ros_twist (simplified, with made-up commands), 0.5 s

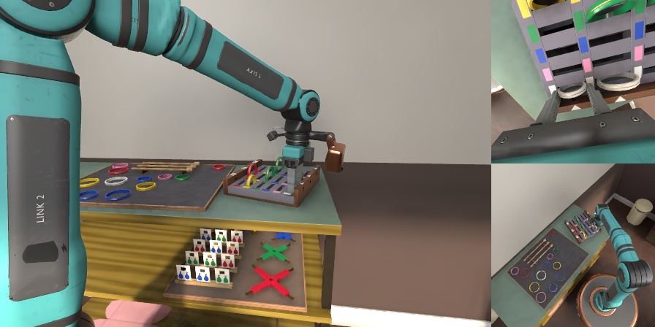R 360 -527 45, 2 3 -100, 81 -59 0, 50. Camera -341 -292 314, 95 -13 -27, -14 -99 -3

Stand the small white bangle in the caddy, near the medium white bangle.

twist: {linear: {x: 0.001, y: 0.001, z: -0.002}, angular: {x: 0.00, y: 0.02, z: 0.00}}
gripper: {position: 0.048}
